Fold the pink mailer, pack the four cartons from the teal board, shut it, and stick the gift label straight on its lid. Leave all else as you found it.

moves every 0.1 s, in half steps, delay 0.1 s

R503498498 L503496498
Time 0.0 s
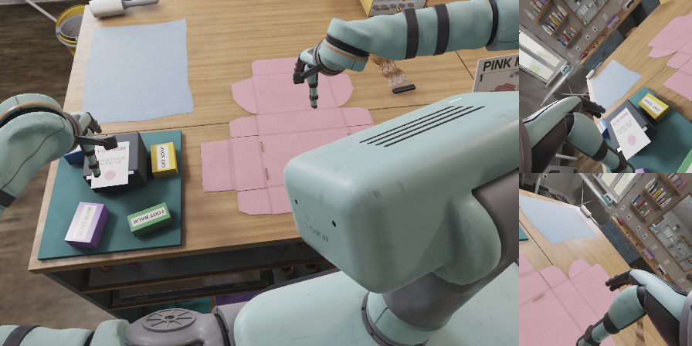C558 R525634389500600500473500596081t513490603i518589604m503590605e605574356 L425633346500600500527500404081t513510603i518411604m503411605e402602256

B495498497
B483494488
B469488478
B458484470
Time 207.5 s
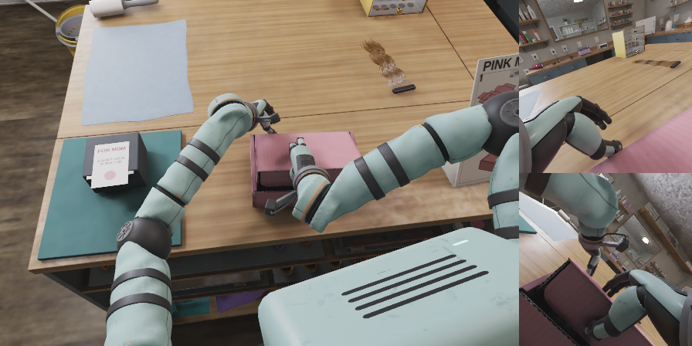C558 R520659355499593536496464593055t513506605i517572605m503574605e586591328 L509671393550587502505499400030t513482605i518439606m504440605e451648306

R502502499494500499500t500508500i500495500m500497500
Lt500506500
R500502500
hold
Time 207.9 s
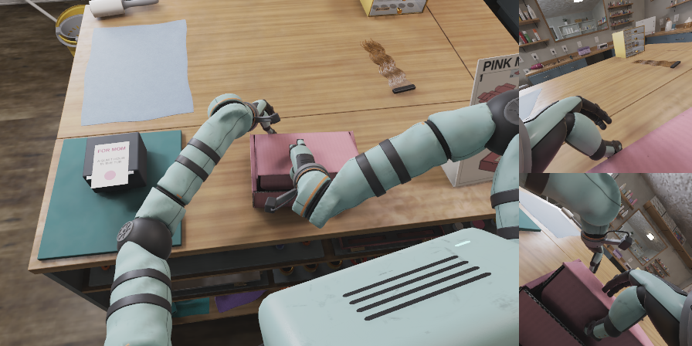C558 R520660354499595532496467594054t513505605i517571605m503574605e587590327 L509671393550587502505499400030t512482604i518439606m504440605e451647305

hold
R502500483504500502500
R504500469511498501500
R503502465513496500500m500496500
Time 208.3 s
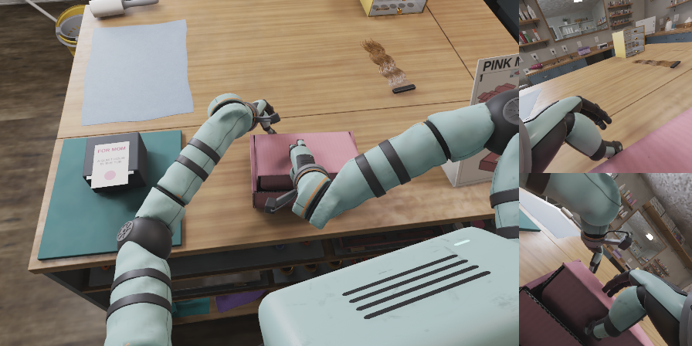C558 R520660353498594534496466594054t513506605i517572605m503574605e586590327 L509672393550587502504499400032t512484604i518439606m504440605e451647305

R503502465510496500500t500506500 Lt500501500
R502504470i500493500m500495499
R502510473502500499500t500504500i500493500m500496500 Lt500497500
R502516476t500495500i500501500m500499500 Lt501496500
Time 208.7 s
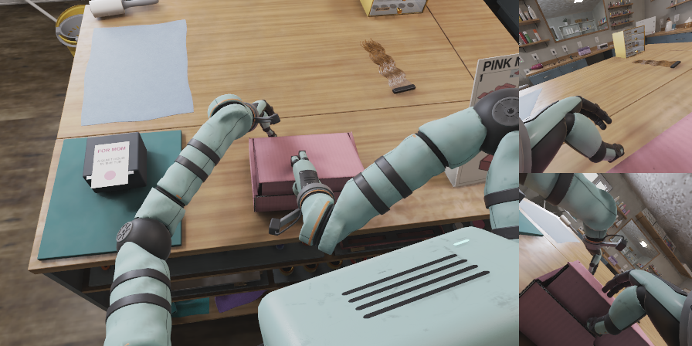C558 R521660347497591541494458591047t513512605i517571605m503572605e583590327 L509671393550587502505500400035t512487604i518439606m504440605e451648305

R501520479 Lt500496500
R501524482i500504500e495534509 Lt500497500
R500526484e507558515 Lt500498500
R501522492e517554515
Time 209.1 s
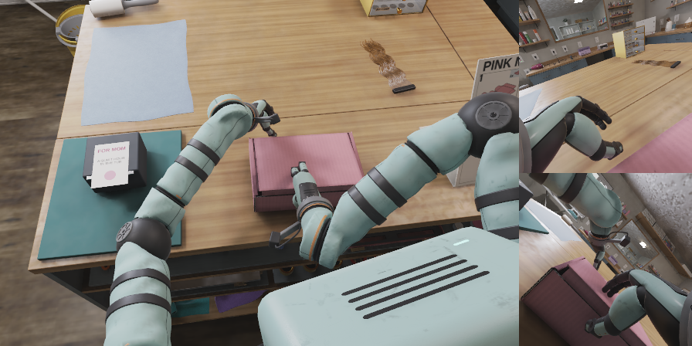C558 R521665343497591542494458590052t513509605i517572605m503574605e580594328 L509671393550587502505500400031t512483604i518439606m504440605e451648305

R502514496i500499500m501497500e508534507
R502506499e508516504
Rm500496500 L499494496
R500486497m500496500 L495478497
